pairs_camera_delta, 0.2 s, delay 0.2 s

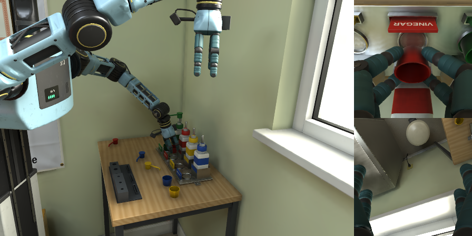R 70 -127 663, -4 95 31, 7 -30 95, 112, tips 19 -66 131, 19 66 131, -19 66 131, -19 -66 131. L -21 158 1383, 26 88 40, -34 -30 89, 21, tips 19 18 130, 19 -19 131, -19 -20 130, -19 19 130. Base. Camera 642, 4 -95 -31

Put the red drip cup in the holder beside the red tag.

R: position x=+1 y=+0 z=+0 | L: position x=-1 y=+32 z=+10 rotation rx=-0.5 ry=-0.7 rz=+2.0 grip=-15 thumb thumb_x=+0 thumb_y=-5 thumb_z=-2 index index_x=+0 index_y=+10 index_z=-3 middle middle_x=+0 middle_y=+9 middle_z=-3 ring ring_x=+0 ring_y=-10 ring_z=-3 | base forward=+0 left=+0 turn_left=+0.0
